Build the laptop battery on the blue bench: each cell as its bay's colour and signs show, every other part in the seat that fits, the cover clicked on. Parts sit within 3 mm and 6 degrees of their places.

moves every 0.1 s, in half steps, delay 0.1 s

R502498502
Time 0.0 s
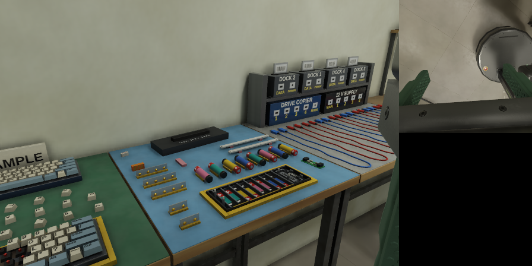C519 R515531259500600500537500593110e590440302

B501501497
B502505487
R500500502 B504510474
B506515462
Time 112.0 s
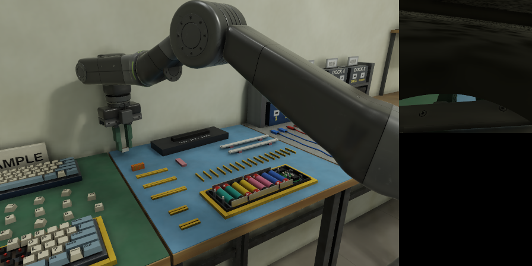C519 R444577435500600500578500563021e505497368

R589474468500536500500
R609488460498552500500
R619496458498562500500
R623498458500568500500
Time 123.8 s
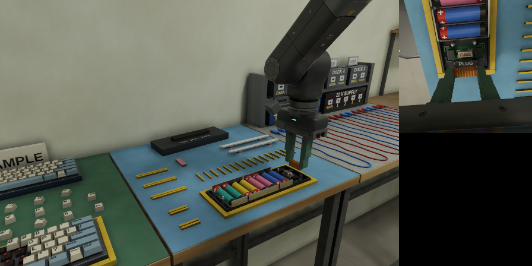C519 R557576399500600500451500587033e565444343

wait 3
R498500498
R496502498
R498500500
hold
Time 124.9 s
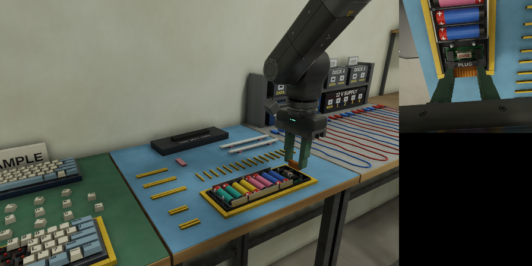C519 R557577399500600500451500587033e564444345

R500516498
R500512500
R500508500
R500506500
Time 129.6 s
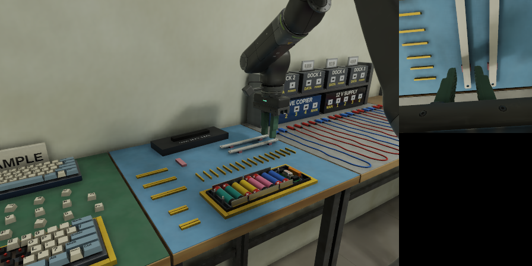C519 R552578451500600500451500587026e559464377

R498518498
R500514498
R500510498
R500506498
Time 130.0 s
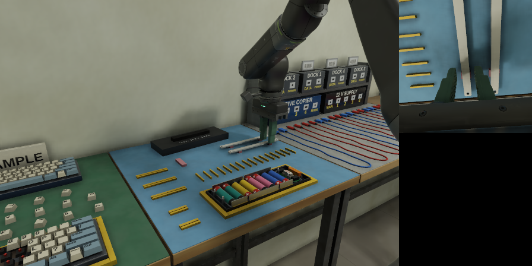C519 R552582451500600500452500588026e559466379

R500502498500500500481
hold
hold
hold
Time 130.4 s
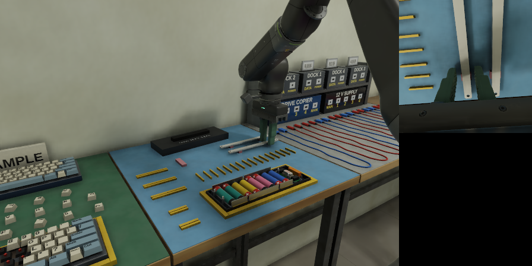C519 R552582451500600500452500588017e558466379

hold
hold
R500496498
R500480496502500500504
R498466490
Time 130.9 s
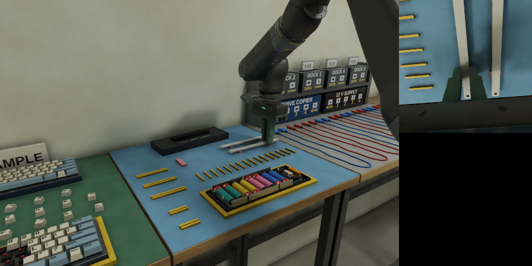C519 R552581451500600500452500588011e559465378

R493464464
R489470434
R482482400
R476492376
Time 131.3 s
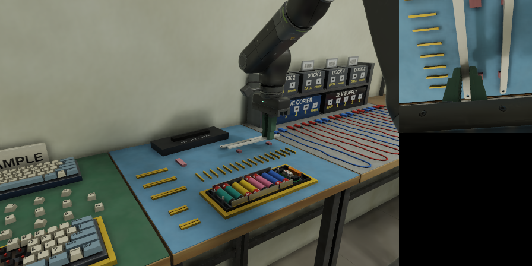C519 R550575438500600501452499588011e559457367

R474498364498500500500
R474500364
R474500364
R474498364
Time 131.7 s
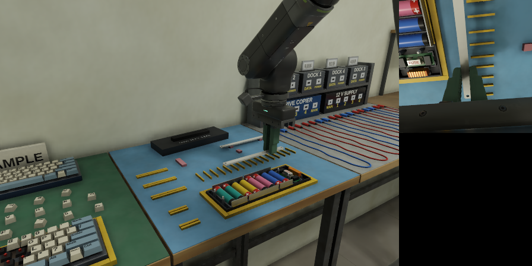C519 R544575410500600501452500588011e558447350

R476498372
R480500388
R487500424
R493498460
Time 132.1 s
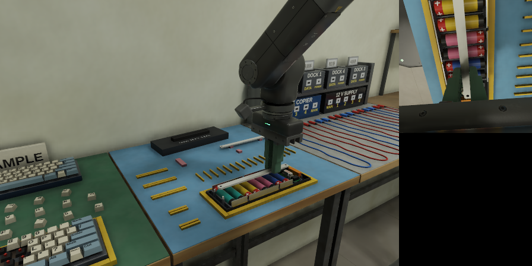C519 R539575387500600501452500588011e560442335

R498500486
R500500496
R500500500500498500500
R500498500
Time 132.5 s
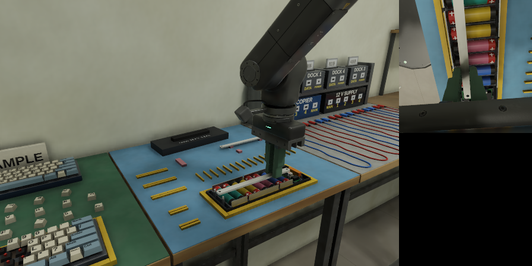C519 R539575385500600500452500588011e560442334

R500500500
R500506500
R502510502
R502510502
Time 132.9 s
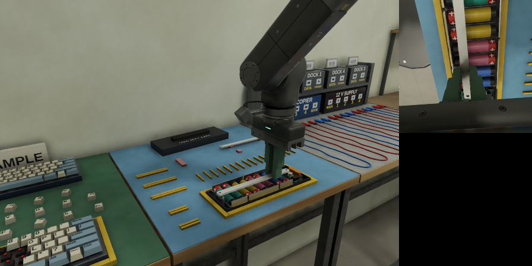C519 R539576385500600500451500587011e559442335

R502510500
R502508498500498500500
R502506498
R500506498500500500500
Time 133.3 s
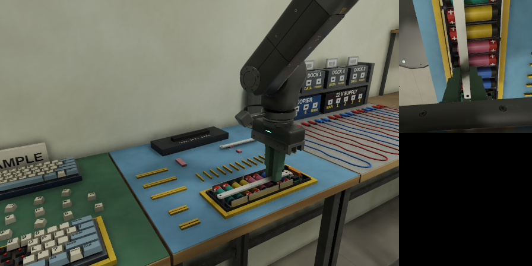C519 R539578385500600500451500587011e558443336

R500508500500504500500
hold
R500510498500500500500
hold
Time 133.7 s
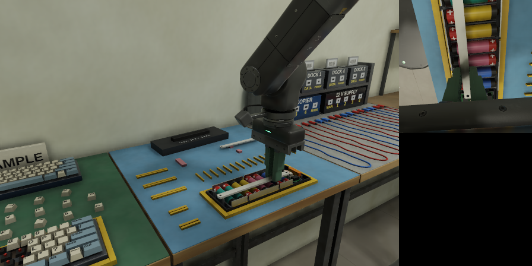C519 R539578385500600500451500587011e558443336

hold
R500502498
R500494498
R500484498
R502478500
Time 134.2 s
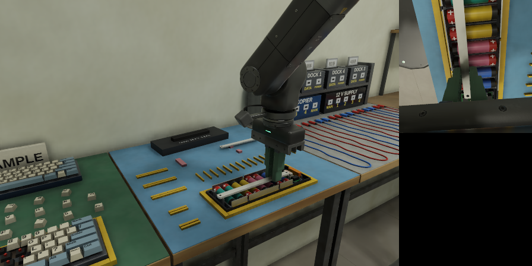C519 R539577385500600500451500587011e559442335

hold
R500498500
hold
hold
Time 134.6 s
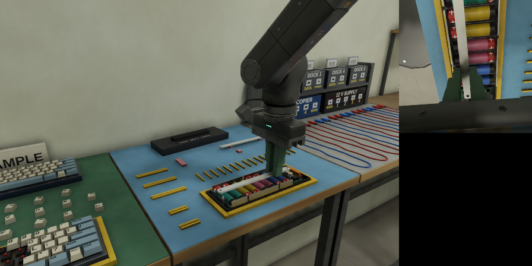C519 R539575385500600500451500587011e560442334

R502500498
hold
hold
hold
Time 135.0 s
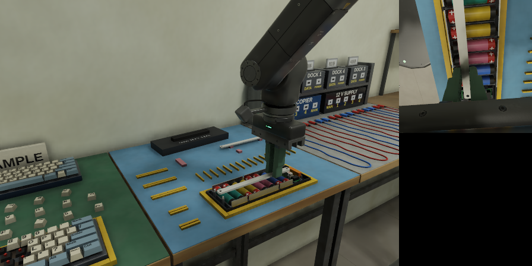C519 R539575385500600500451500587011e560442334

R500500500
hold
hold
R502500500
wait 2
R502506500
R502510500
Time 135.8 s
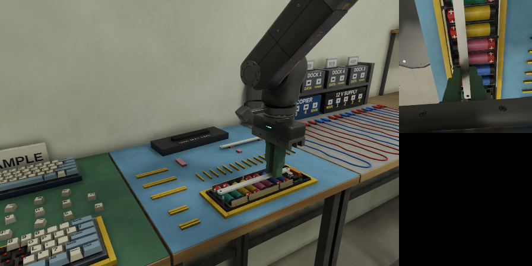C519 R539576385500600500451500587011e560442335

R502512500
R502510500
R502508498500498500500
R502506498
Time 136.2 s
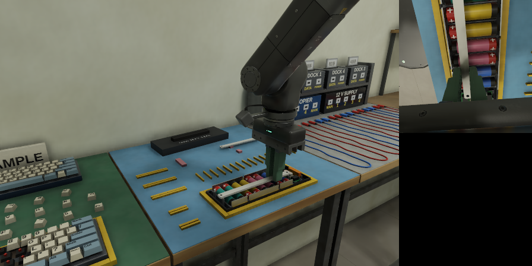C519 R539578385500600500451500587011e559443337

R500508498500502500500
R500508500500504500500
R500510500
R500510498498500500500
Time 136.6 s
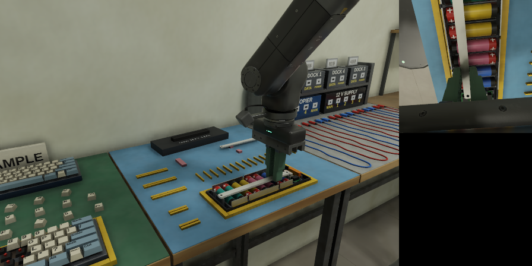C519 R539578385500600501452499588011e558443337

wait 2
R500510498500500500500
hold
R500508500
R502506498
hold
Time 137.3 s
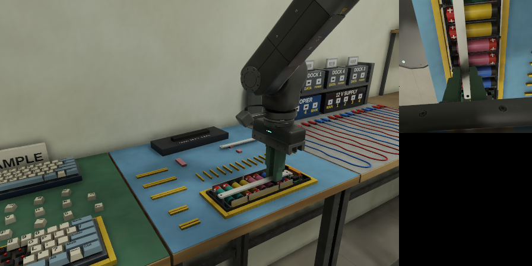C519 R539578385500600500451500587011e558443337

R500504498
hold
R498506496
R498506498
R500504502
hold
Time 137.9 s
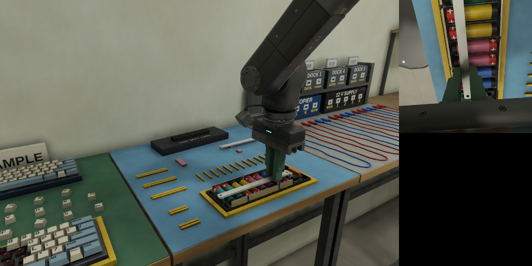C519 R539578385500600500451500587011e558443337

hold
R502506502
R504506502
R506504500
R506504498
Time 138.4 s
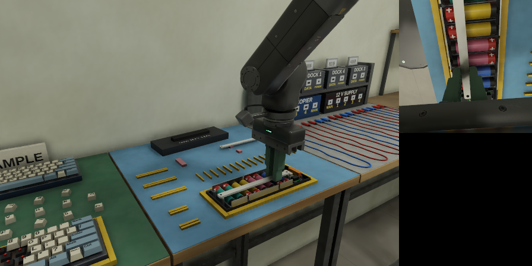C519 R540578386500600500451500587011e559443337

R504504496
R502506494
R502504492
R500504492
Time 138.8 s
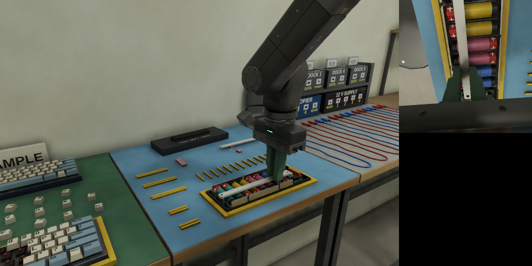C519 R540578385500600500451500587011e559443336

R498506494
R496506498
R496504498
R494504500
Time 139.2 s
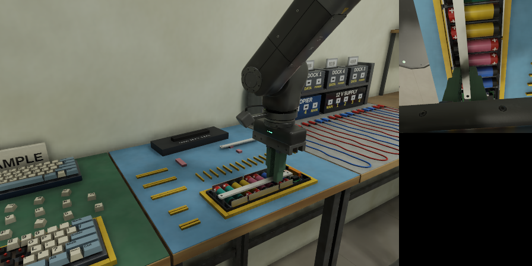C519 R539578385500600500451500587011e558443336

R496504502
R496506504
R500502500
R502502496
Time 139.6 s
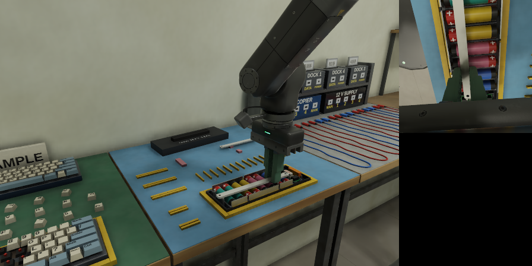C519 R539579385500600500451500587011e558443337

hold
R502504498500500502500
hold
R502506500
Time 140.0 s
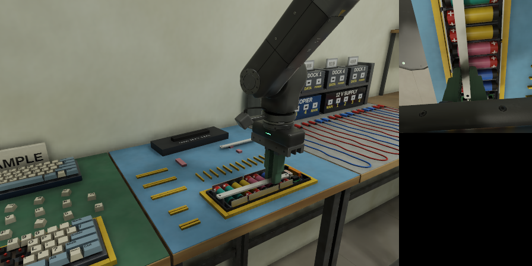C519 R539579385499600500451499587011e558443337

R500506500
R500508500
R500506500
hold
R500504498
R500504500
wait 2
R502506500
R502504498
hold
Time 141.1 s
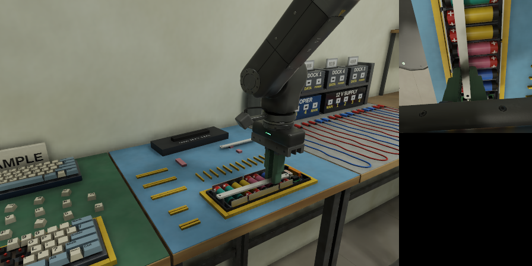C519 R539579385499600500451500587011e558443337

R500504498
R500506496498500500500
R498504496
R498504498
R498504502
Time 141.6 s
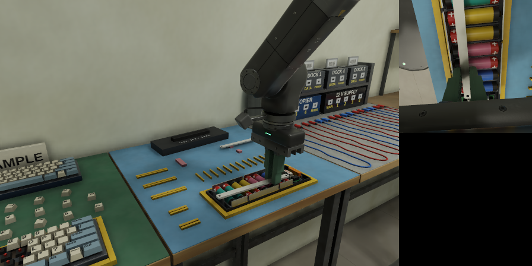C519 R539579384499600499451500587011e558443337

R500504500
R500506500
R502506500500502500500
R502504500
R500504500500502500500
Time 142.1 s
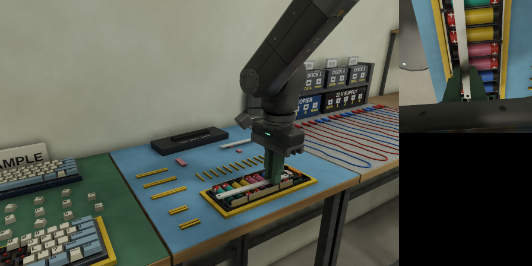C519 R539579385499600499452500588011e558443338

hold
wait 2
R502504502
R502504504
R502504506
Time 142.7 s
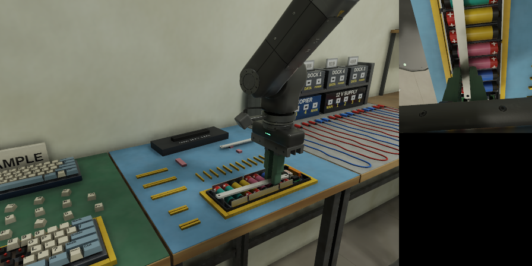C519 R539579385499600499453500588011e558443338

R502504504
R506504504
hold
R508506502
R508504500
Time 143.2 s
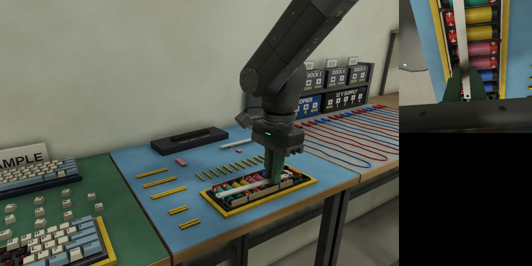C519 R539579385498600499453500588011e558443338

R510504500
R508504498500500500500
R506504498500502500500
R502504496
